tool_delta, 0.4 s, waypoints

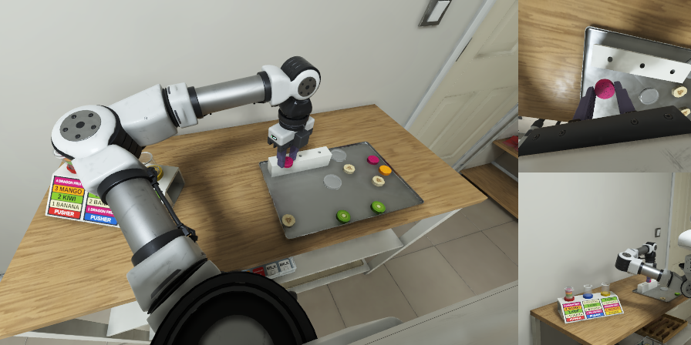R 78 403 401, 0 100 1, 78 0 63, 35. Base. Head -15 49. Camera 506, 0 75 66, 100 0 0

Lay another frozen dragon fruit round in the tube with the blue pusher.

R585386446500500500497 B500500500
